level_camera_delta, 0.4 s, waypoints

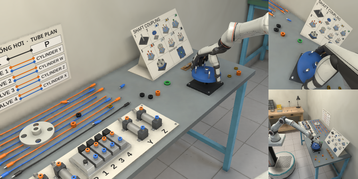R 340 809 1317, 3 100 -5, -60 5 80, 136, tips 23 -13 175, 30 152 174, 6 149 178, -18 143 173, -40 142 149. Base. Camera 880, -2 56 83, 100 4 0

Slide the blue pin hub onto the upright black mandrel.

R501508500500500500492t494523502i498483504m502483501r501495501l500502499
